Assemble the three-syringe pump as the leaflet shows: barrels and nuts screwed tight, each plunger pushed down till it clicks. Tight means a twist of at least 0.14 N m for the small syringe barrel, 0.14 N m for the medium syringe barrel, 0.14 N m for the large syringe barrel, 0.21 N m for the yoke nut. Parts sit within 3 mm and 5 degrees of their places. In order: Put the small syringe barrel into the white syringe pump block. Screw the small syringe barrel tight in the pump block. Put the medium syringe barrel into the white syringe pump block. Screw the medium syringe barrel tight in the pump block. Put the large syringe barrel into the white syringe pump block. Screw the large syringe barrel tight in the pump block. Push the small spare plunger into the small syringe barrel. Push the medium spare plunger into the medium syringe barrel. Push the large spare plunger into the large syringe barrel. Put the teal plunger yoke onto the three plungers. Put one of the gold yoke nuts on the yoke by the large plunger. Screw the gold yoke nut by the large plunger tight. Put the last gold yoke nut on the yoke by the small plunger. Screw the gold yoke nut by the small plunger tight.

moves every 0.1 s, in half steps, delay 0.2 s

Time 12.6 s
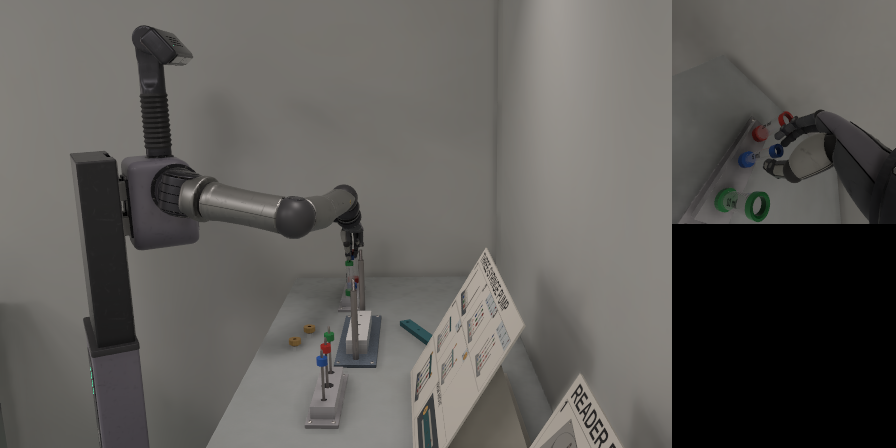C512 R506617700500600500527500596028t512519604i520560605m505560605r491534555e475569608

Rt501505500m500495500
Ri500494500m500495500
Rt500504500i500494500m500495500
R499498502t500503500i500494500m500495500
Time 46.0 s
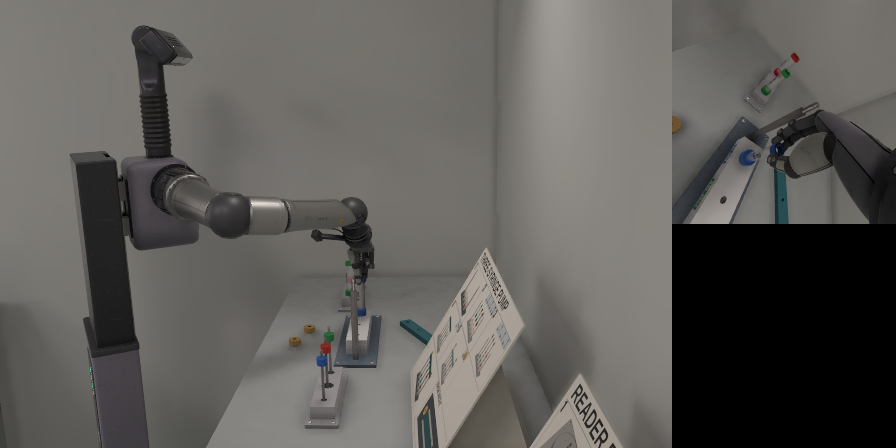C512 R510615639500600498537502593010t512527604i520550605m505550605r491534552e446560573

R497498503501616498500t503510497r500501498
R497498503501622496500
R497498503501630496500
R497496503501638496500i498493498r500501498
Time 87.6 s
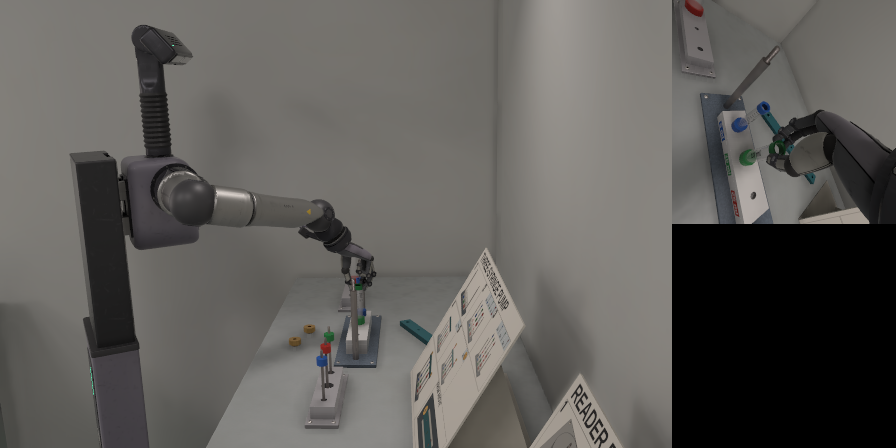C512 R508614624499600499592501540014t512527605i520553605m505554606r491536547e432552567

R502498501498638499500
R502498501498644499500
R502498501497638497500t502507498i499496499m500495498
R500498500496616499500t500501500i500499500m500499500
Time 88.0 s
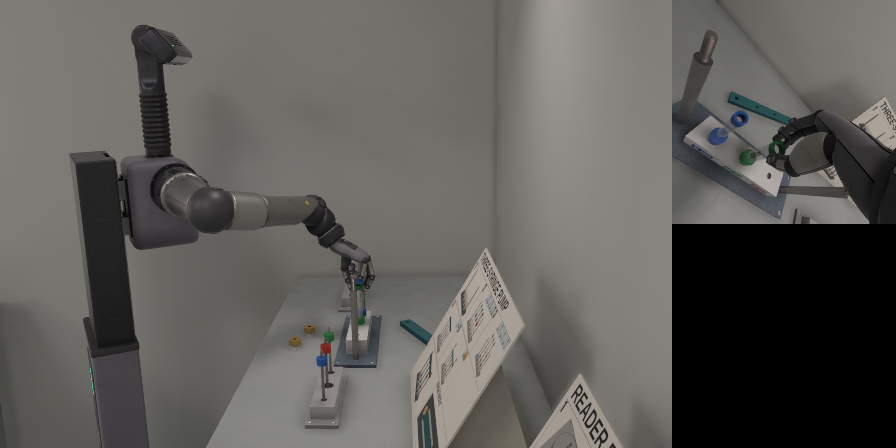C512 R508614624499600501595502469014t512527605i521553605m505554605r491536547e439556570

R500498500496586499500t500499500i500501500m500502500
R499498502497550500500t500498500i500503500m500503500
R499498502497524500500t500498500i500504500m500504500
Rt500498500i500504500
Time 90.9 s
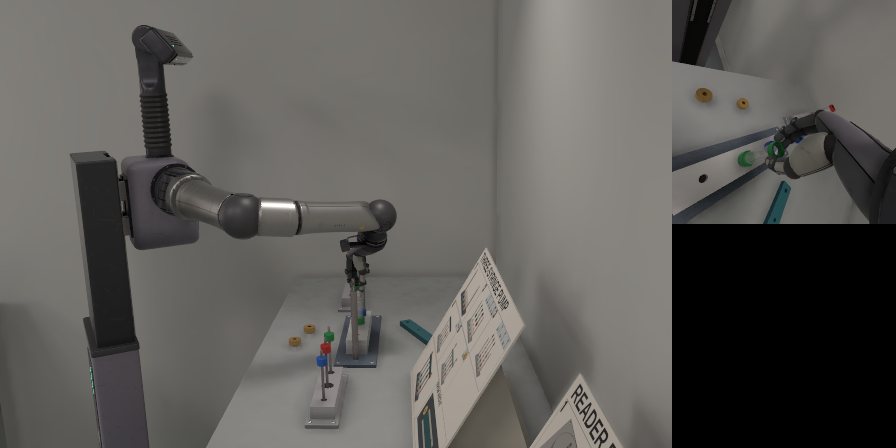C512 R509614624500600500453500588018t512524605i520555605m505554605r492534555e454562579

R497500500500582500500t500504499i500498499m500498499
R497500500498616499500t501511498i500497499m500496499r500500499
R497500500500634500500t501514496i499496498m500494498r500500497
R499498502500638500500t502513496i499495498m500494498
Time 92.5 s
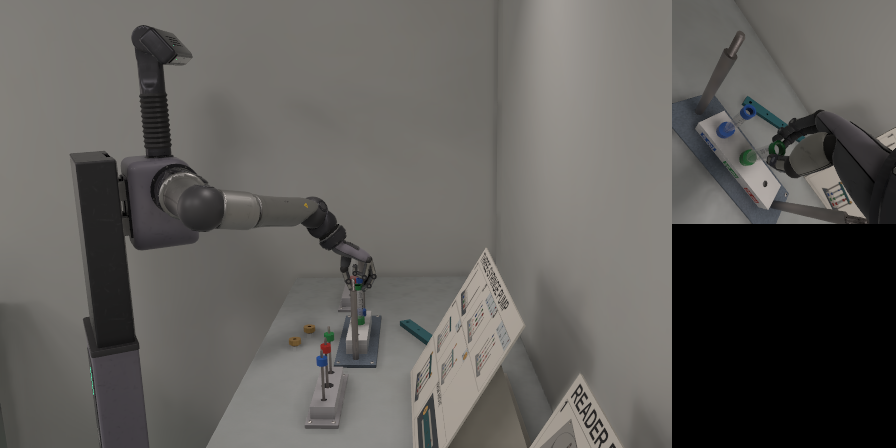C512 R508614624498600501600502495014t512527604i521553605m506553605r492535548e436556569

R499498502496612499500t499501500i500501500m500501500r500499501
Rt499499500i500502500m500502500
R499498502497510500500t500498500i500503500m500503500
R499498502498452499500t500497500i500504500m500504500
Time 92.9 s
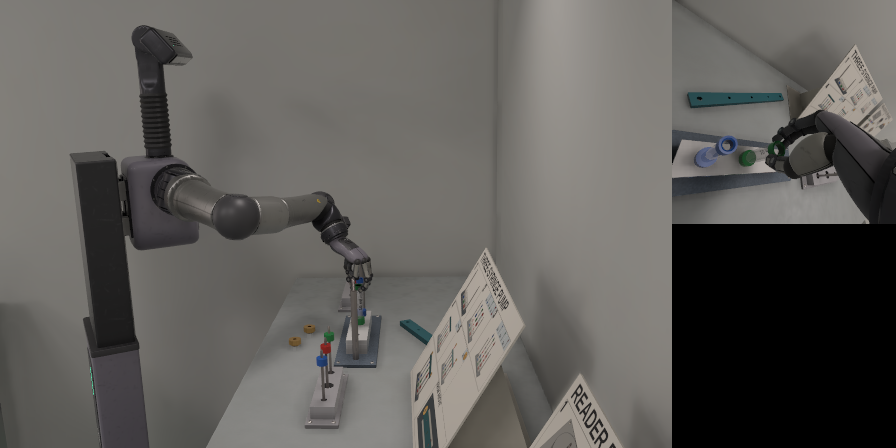C512 R508614624500600502569501428015t512525604i521553605m506553605r491535548e451562577

R498496499500406500500
R497496500500376500500
R497496500500362500500t501499500r500500503
R496498502498362499500r500499505e406464459
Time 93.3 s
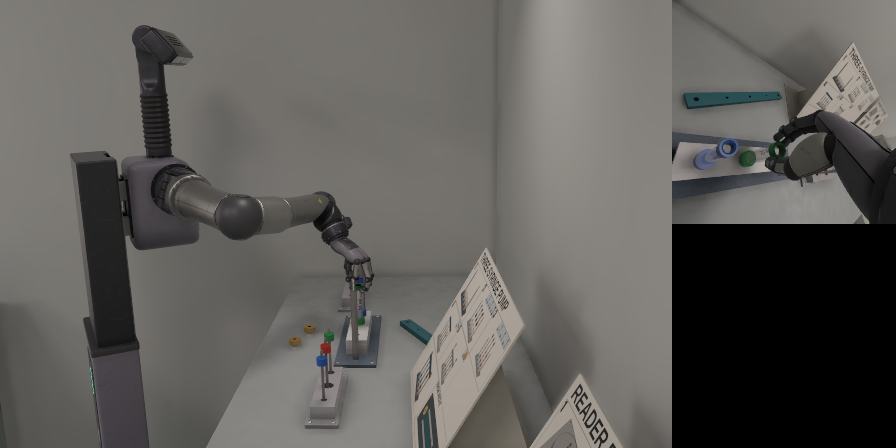C512 R509614624500600501577501436022t511522604i521557605m506558605r492534549e449561575

R499498502500368497500i499500500
R499498502501374498500m499499500r500500504
R502496501503382497500
R504494501503388497500
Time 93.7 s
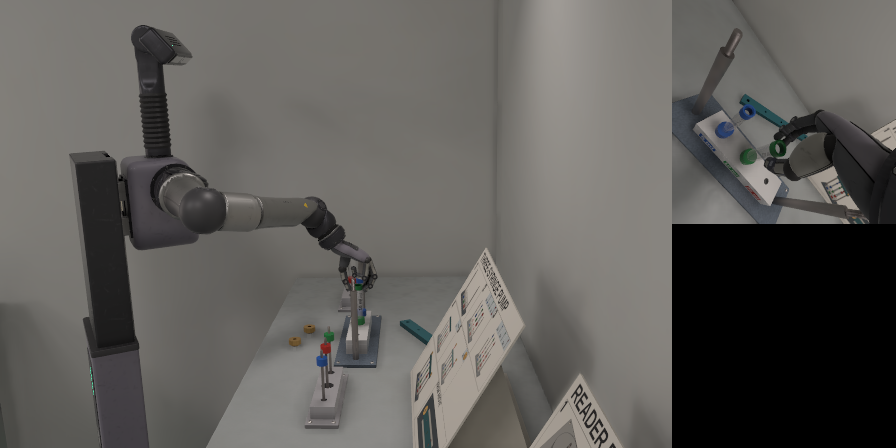C512 R508614624498600499600502508024t512521604i520558605m506558605r492533553e435556568

R504496501503390497500
R503496503503388497500
R502496504503382497500
R500496506501372498500
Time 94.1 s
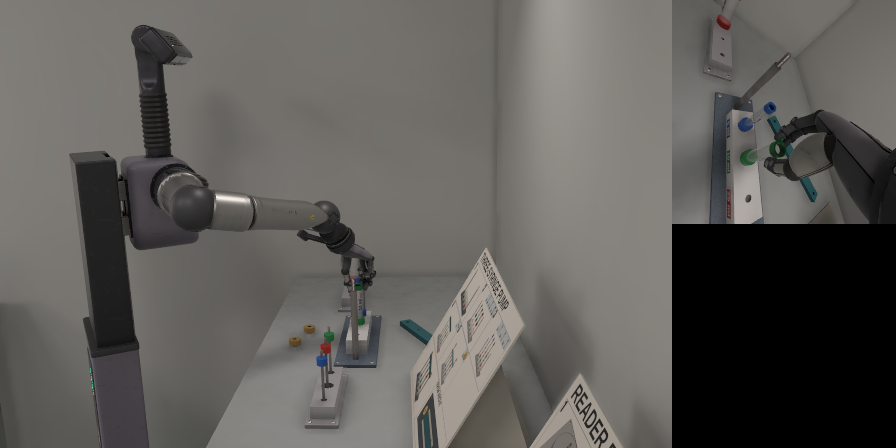C512 R508614624499600499574502567024t512521604i520558605m505558605r492534555e432555567

R500496506503362500500
R499496504503356500500
R499496504503358500500t500504500i500496500m500496500
R499496504503378500500t500505500i500495500m500495500e581524559
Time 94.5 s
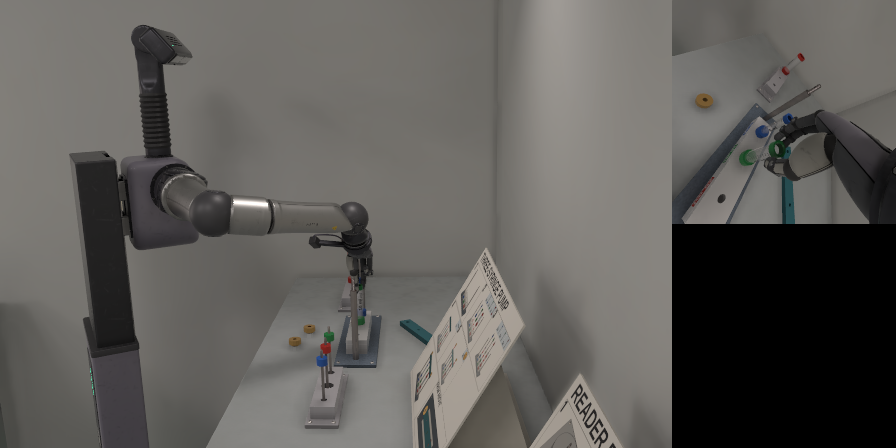C512 R508614624499600499513501599024t512521604i520558605m505558605r492534555e442559571

R497496503501408498500i500495500m500495500
R497498503500464500500t500499500i500495500m500495500
R497498500500518500500t500502500i500499500m500499500
R497498500498574499500t500508498i500498499m500498499
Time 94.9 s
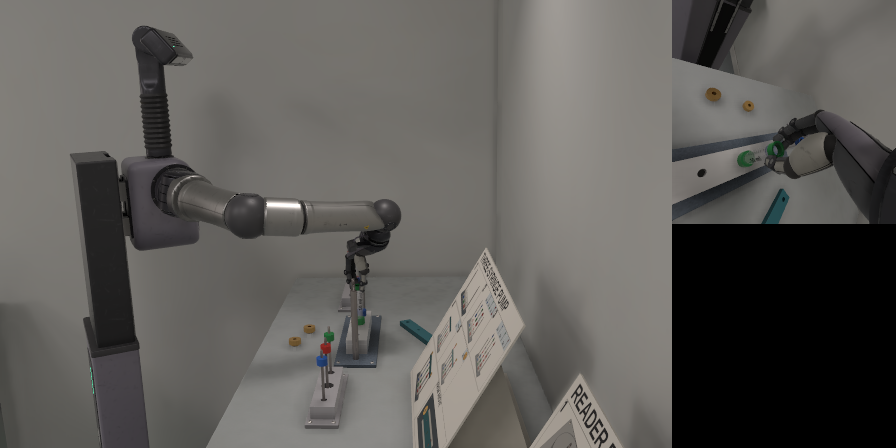C512 R509614624500600500445500583017t513524605i520554606m505554606r492534555e456562580

R498500499498612499500t501514496i499496498m500497497r500500497
R497498500500632500500t502515496i499494498m500494497e408474441
R497498500502640501500t503513496
R497498503503636500500i499493498r500500498
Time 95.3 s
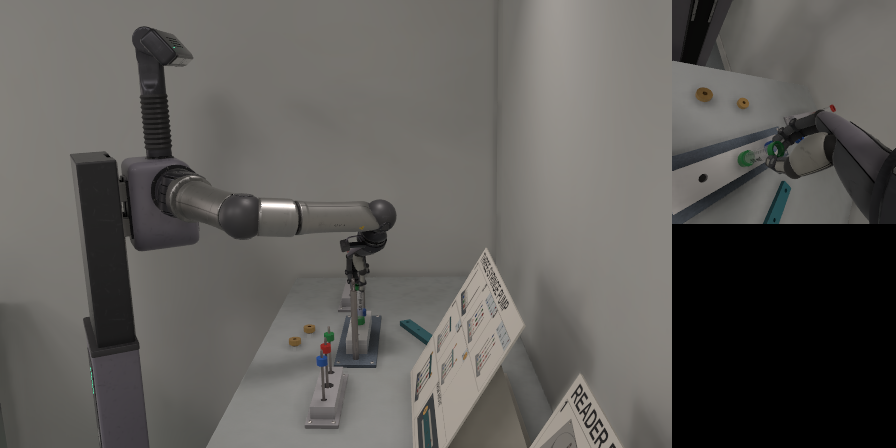C512 R509614624501600499469501595015t511525604i520553605m505553605r492534555e451561576

R497498503501630498500m500493497r500500498
R497498503501620498500r500500498
R497498503501614498500
R497498503501608498500r500501498e481476497
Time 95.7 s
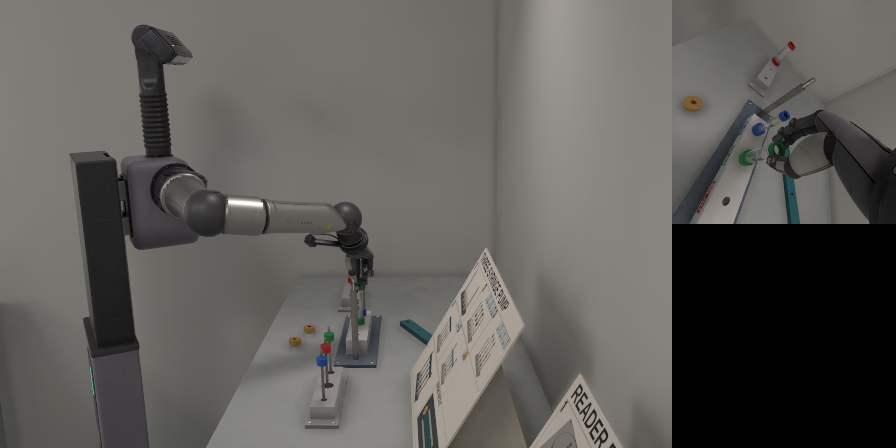C512 R508614624500600499544501590014t511526604i520553605m505553605r492534551e436557569

R497498503501610498500
R497498503501614498500
R500498503501624498500t504511497r500501498
R500498503498634499500
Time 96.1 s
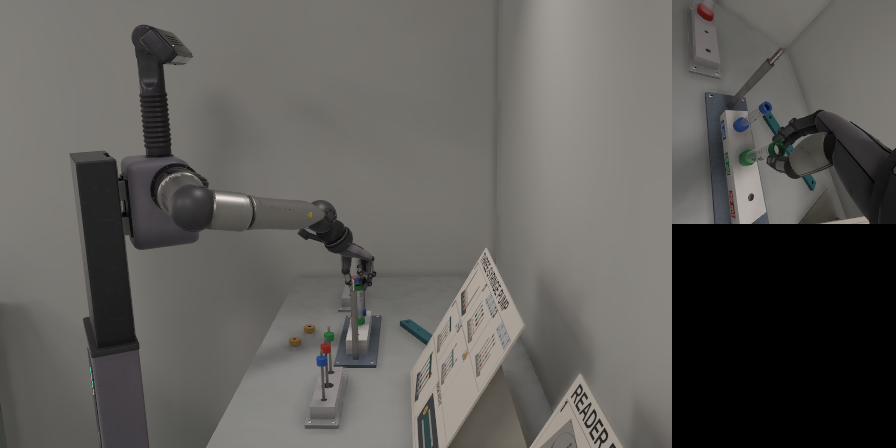C512 R508614624499600499589501546014t511526604i521553605m505553605r492535549e431554567

R502498501498640499500
R502498501497644497500
R500498500497634497500t502506499i499496499m500496499
R499498502496612499500t500501500i500501500m500501500e581536557
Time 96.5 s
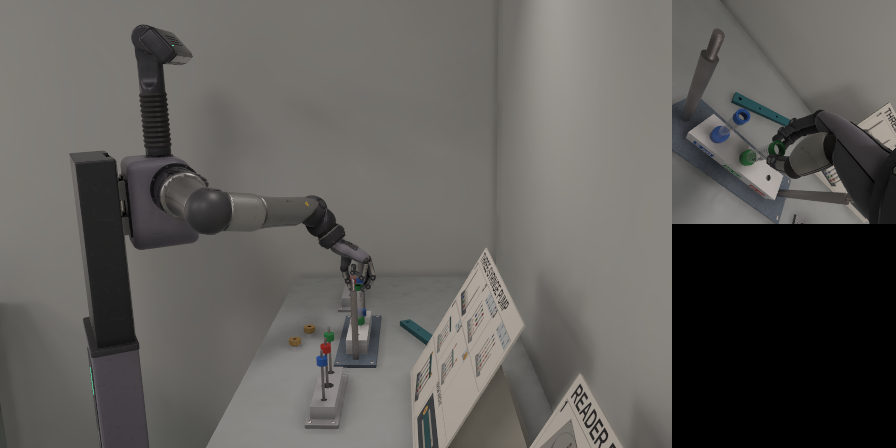C512 R508614624498600501597502475014t512526604i521553605m505553605r491536547e440557570

R499496502496580499500t500499500i500502500m500502500
Rt500498500i500503500m500503500
R497498500497520500500t501498500i500503500m500503500
hold
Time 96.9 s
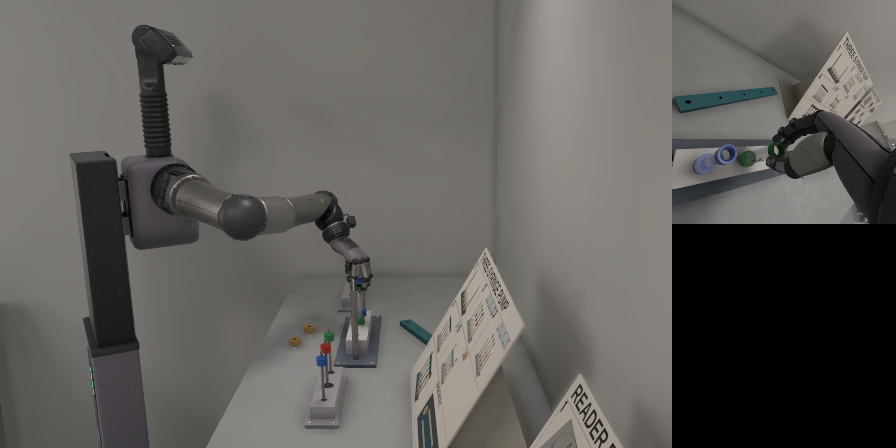C512 R509614624500600501561501421017t511524605i521554605m505554605r491536547e454563578

R499500502499502502500i500502500r500499502
Rt500499500r500499504
Rr500498505
R499498502500496500500t501499500r500499505
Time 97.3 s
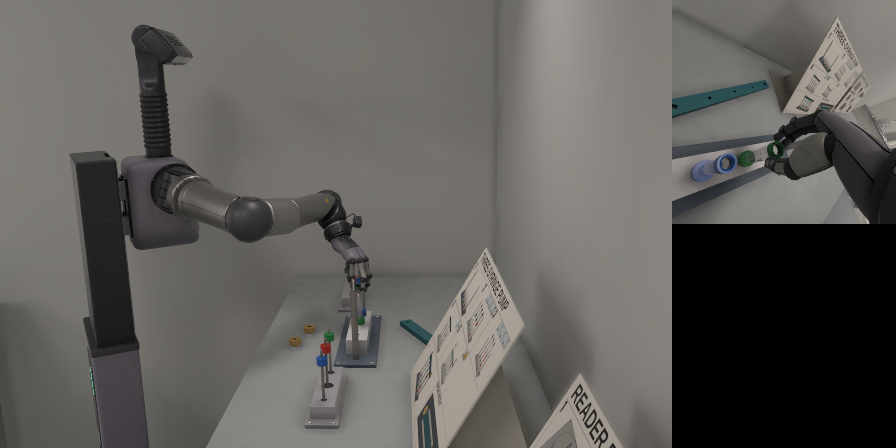C512 R508614624500600500554500416022t512523605i521557605m505557605r492535547e455564580

R499498502500476500500t501499500r500499504
R497498500500452500500i499500500r500500503
R499498502500416500500
R497498500500386500500
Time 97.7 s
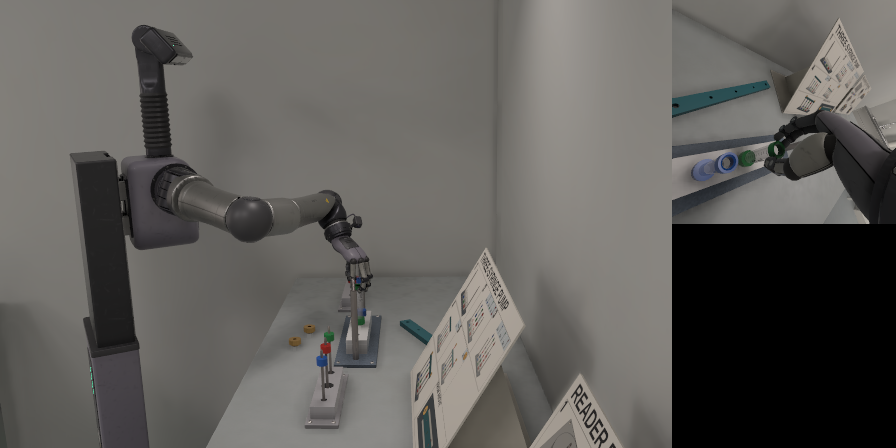C512 R509614624500600500557500418023t512522605i521558605m505557605r492534554e455564580

R497498500500366500500
R497496500501360498500
R497496503501364498500
R499496502501372498500e440472480
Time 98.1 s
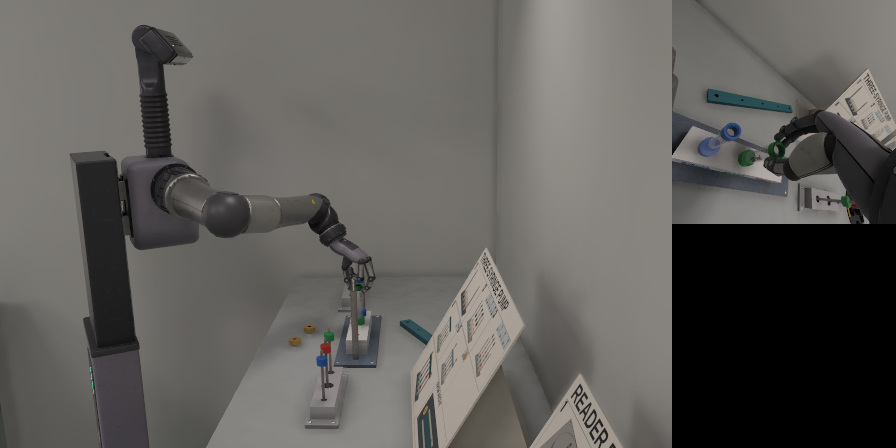C512 R509614624499600500592501460024t513521605i520558605m505557605r492534555e443559572

R502496501501380498500
R503496500503386497500
R504496501503390497500
R503496503503388497500
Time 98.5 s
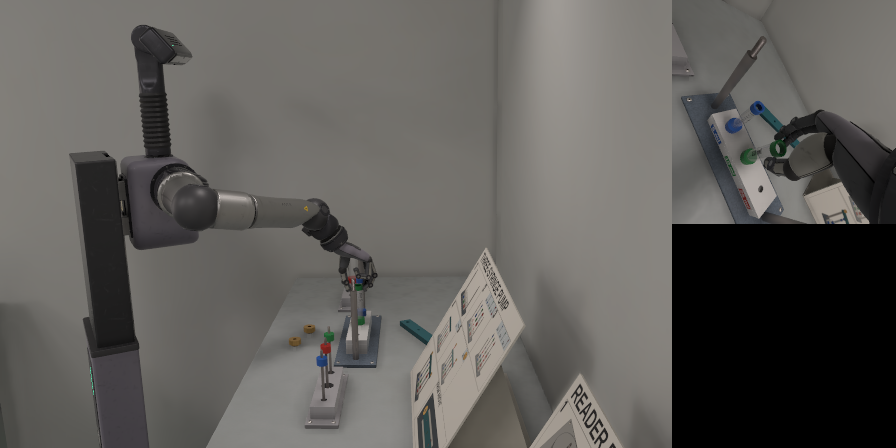C512 R508614624498600499594502534024t513521605i520558605m505558605r492534555e432554567

R502496504503384497500
R500496506503376500500
R500496506503368500500
R500496506503360500500
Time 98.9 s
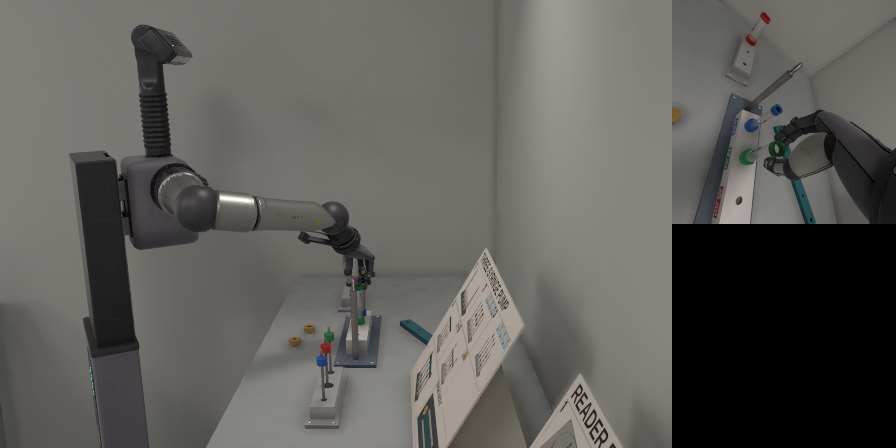C512 R508614623499600499556502583024t513521605i520558605m505558605r492534555e435555568

R499496504504356498500
R499496504503368500500t500505500i500495500m500495500e587530562
R497498503501390498500
R497498503500434500500t500505500i500495500m500495500
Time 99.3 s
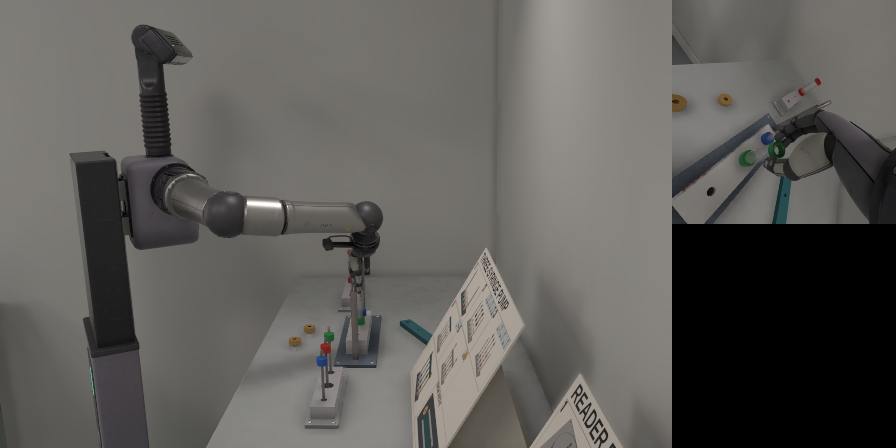C512 R509614624500600499482501598024t513521605i520558605m505558605r492534555e448560575

R497498500500490500500t500500499m500495500
R497498500500548500500t500504499m500499500
R497500500498594499500t500510497i500497498m500498498r500500499
R497500500498624499500t501515496i499495498m500496497r500500497
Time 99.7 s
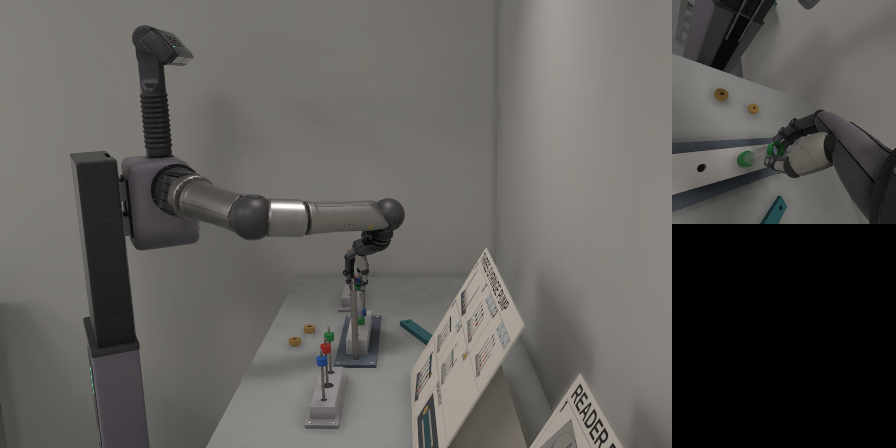C512 R509614624500600500441500581017t513523605i520554606m505553606r492534555e457563581

R497498500500638500500m500494497
R499498502502638501500i499495499
R497498503503630500500t503512497i499494499r500500498e419468465
R499498502501622498500r500500498
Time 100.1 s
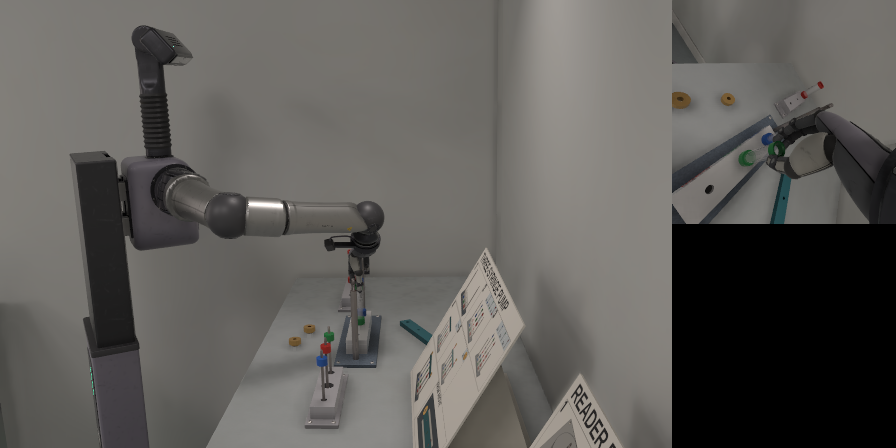C512 R509614624500600498498502600015t511526604i520553605m505553605r492534553e445559573

R497498503501614498500i499494498r500500498
R497498503501610498500
R497498503501608498500t504511497r500501498
R500500503501610498500
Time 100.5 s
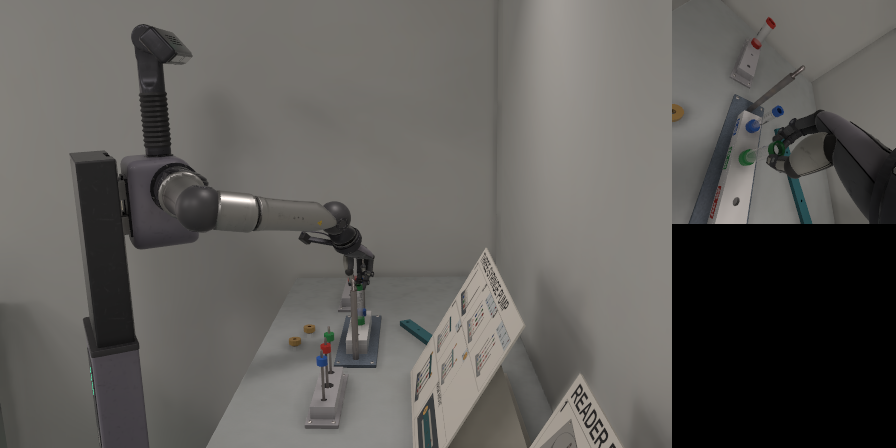C512 R508614624499600498564502577015t512526604i520553605m506554605r492534551e433555568

R500498503501614498500
R500498503500624497500m499492497r500501498
R502498501500634497500
R502498501498642499500
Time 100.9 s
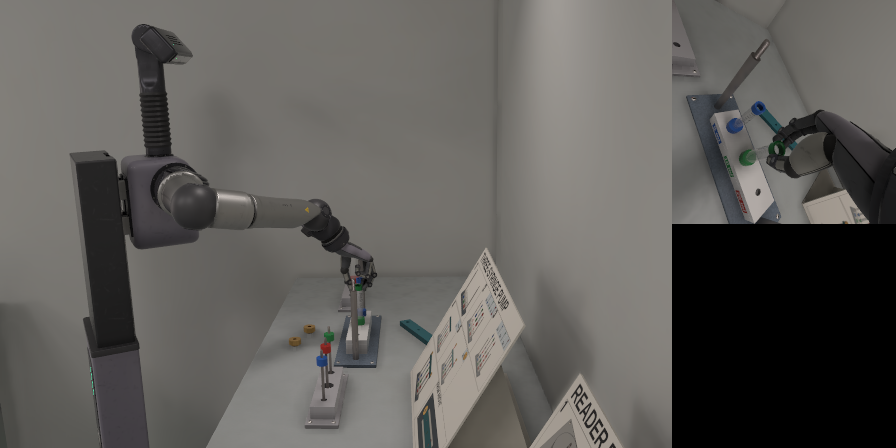C512 R508614624499600500597501525015t512526604i520553605m506554605r492535549e433554567

R500498500498644499500t503509497m500494498r500501499
R500498500496628499500t501504499i499498499m500498499r500501500e593536557
R499498502496602499500t499500500i500501500m500501500r500500501
R499498502496550499500t500499500i500503500m500503500r500499501
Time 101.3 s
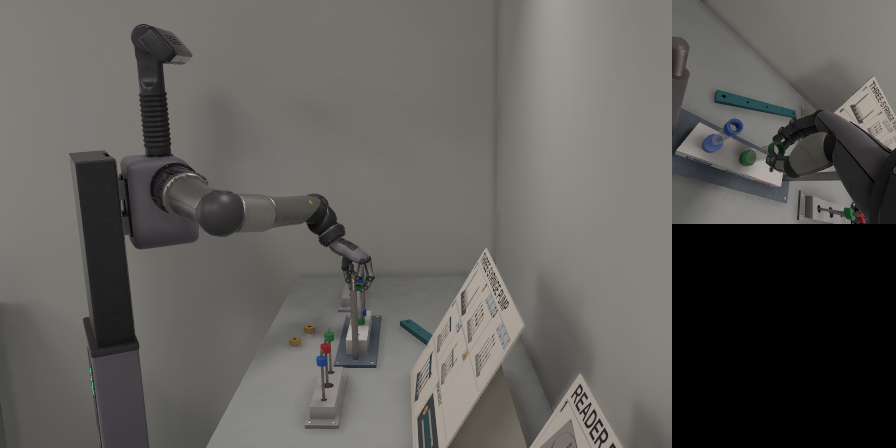C512 R508614624499600502587502450015t513526604i520553605m505553605r492536547e445559573

R499498502497494500500t500498500i500504500m500504500
R498498499499436502500t501498500
R497498500499394502500i500501500
R497498500500370500500
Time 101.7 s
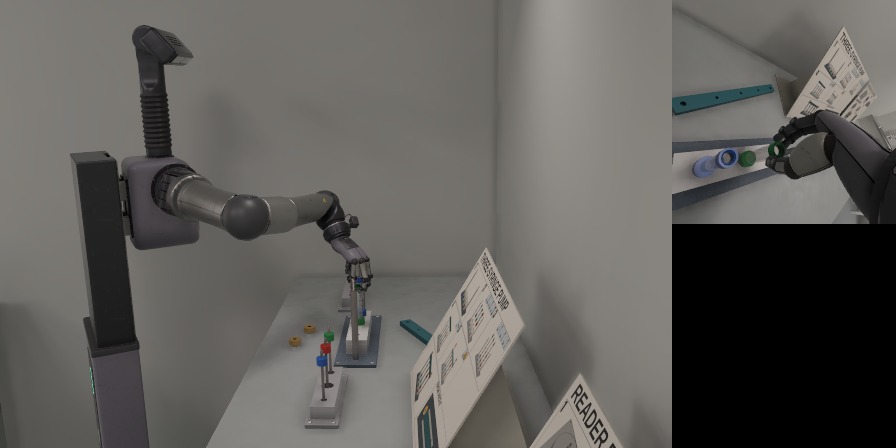C512 R509614624500600500562500422019t512524605i520556605m505556605r492535548e454562578

R496498502500360500500e397464451
R497496503501362498500t500499500r500499503
R499496502501368498500i500501500r500499505
R502496501503378497500
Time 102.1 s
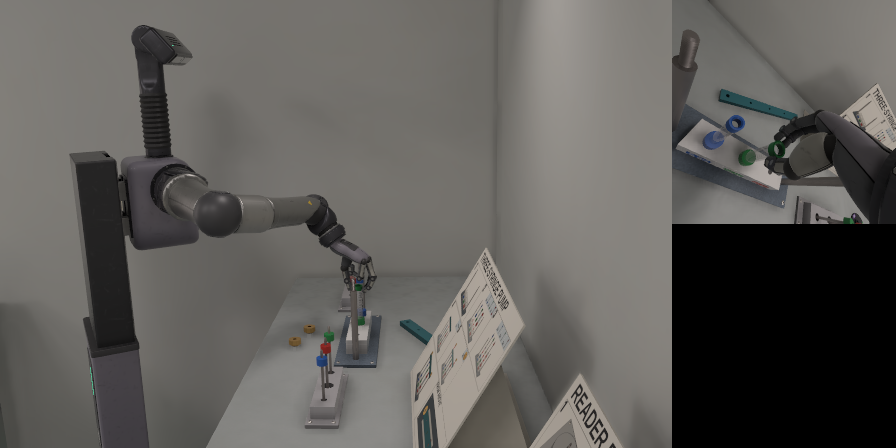C512 R508614624498600500597502476022t512522605i520557605m505558605r492535548e440558570

R503496500503386497500t500499500r500500503
R503496500503390497500
R503496500501390496500r500500501
R503496503503386497500r500500502
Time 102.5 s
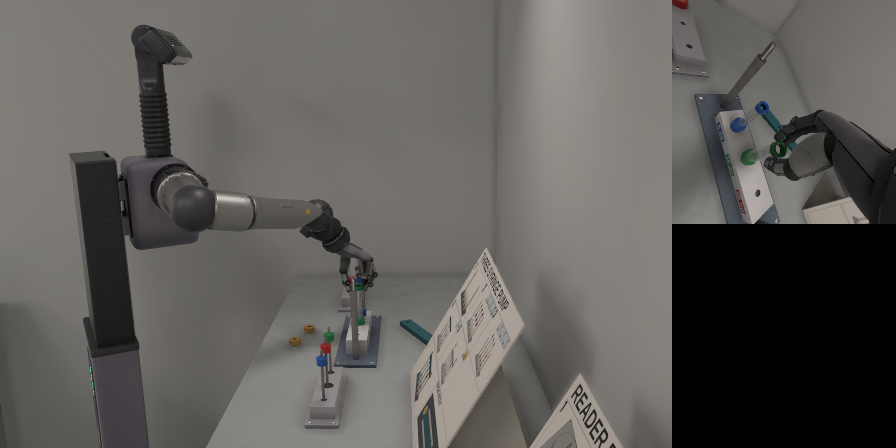C512 R508614624498600499589502546023t512522604i520558605m505558605r492534553e432555567

R502496504503378497500
R500496506504368498500
R499496507503360500500
R499496507503356500500
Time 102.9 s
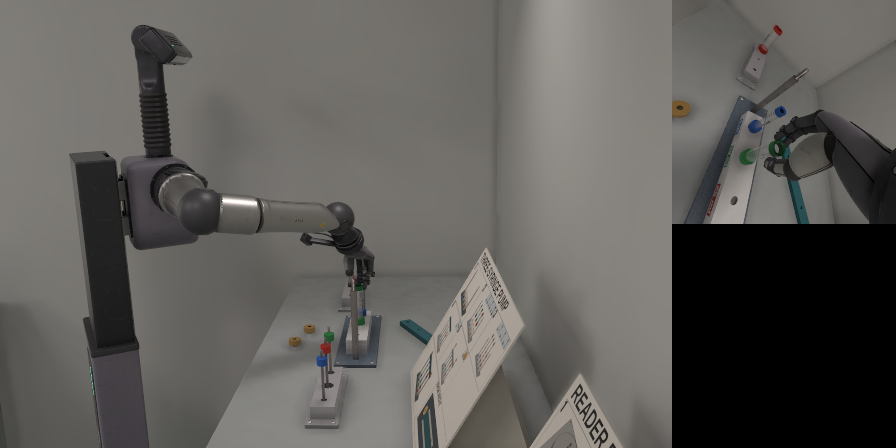C512 R508614623499600499544502590024t512521604i520558605m505558605r492534555e436557569

R499496504503364500500t500505500i500496500m500496500e592524561
R497496503501384498500
R499496502501424498500t500505500m500496500
R499496502500480500500t500499500i500496500m500496500
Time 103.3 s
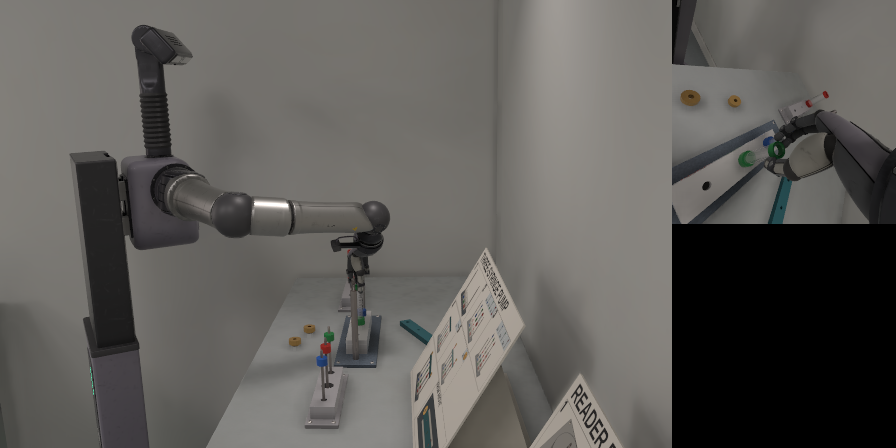C512 R509614624500600500467500594022t512522605i520557605m505557605r492534555e451561577

R499498502500536500500m501495500
R496500502497586500500t500503499i500501500m501500500
R497500500497620500500t501510498i499500500m500499499
R498498499500636500500t502515496i499497499m499497498r500500498e405476442
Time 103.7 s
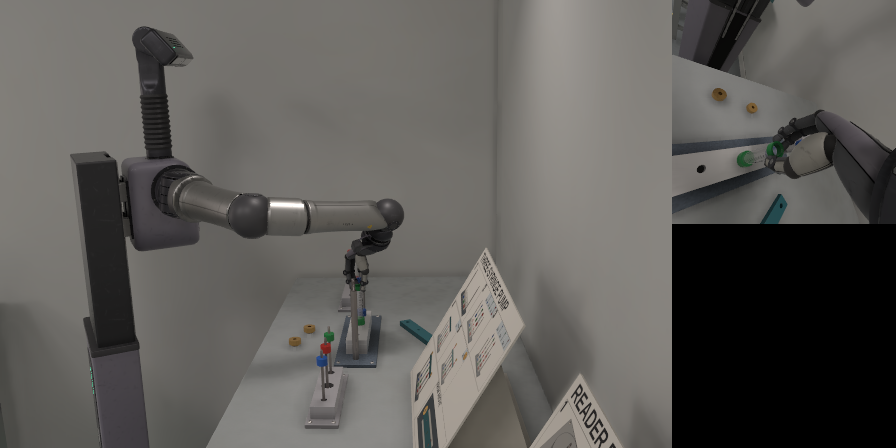C512 R509614624500600500446500584017t512523605i520553605m505552605r492534555e456562580

R497498500501640498500t503515496i499494498m499494497
R496498502501634498500t504513496r500500498
R496498505501628498500i499493498m500494498r500500498
R497498503501620498500m500494498r500500498
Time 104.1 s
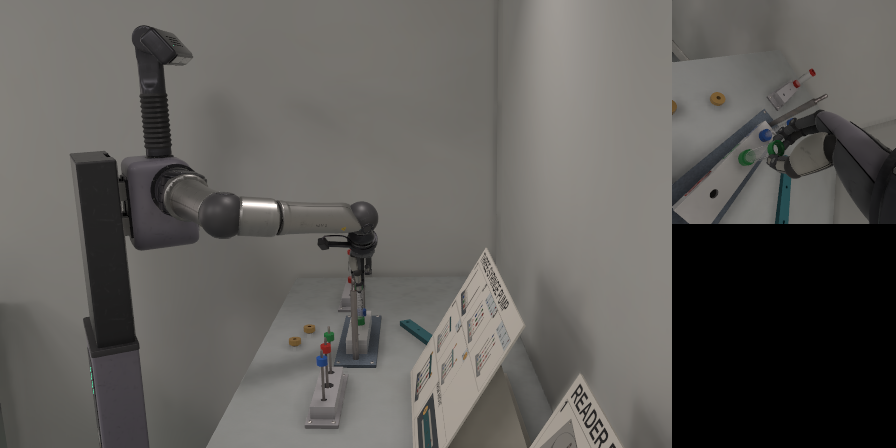C512 R509614624500600498513502599015t511526604i520554605m505553605r492534554e442559571

R497498503503614497500r500500498
R496498505503610497500
R498498506501612498500m500493497r500500498
R499498504501616498500
